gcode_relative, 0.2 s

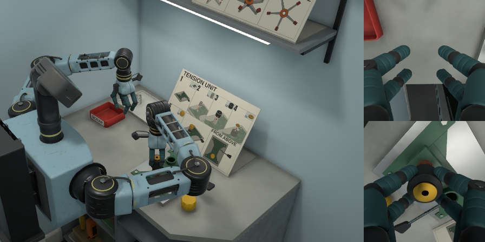R 428 -33 898, 0 0 -100, 61 79 0, 19, tips 21 -16 129, 19 19 130, -19 19 130, -19 -18 130. L 489 257 956, 0 0 -100, 5 -100 0, 35, tips 19 25 131, 19 -26 131, -19 -26 131, -19 26 131. Base. Camera -365 -979 1954, 57 59 -58, 75 -66 6

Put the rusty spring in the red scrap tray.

T1 G91 G1 X1.7 Y-6.3 Z15.5 A0.0 B0.0 C-1.0 S4.0
T1 M100 (thumb) -0.7 -1.1 0.8
T1 M100 (index) 1.0 0.0 -0.5
T1 M100 (middle) 1.0 0.1 -0.2
T1 M100 (ring) 1.0 -0.3 0.2
T2 G91 G1 X-4.0 Y-20.5 Z-2.1 A0.0 B0.0 C-1.6 S18.4
T2 M100 (thumb) 0.0 -3.7 -1.3
T2 M100 (index) 0.0 6.3 -2.2
T2 M100 (middle) 0.0 6.3 -2.2
T2 M100 (ring) 0.0 -6.3 -2.2
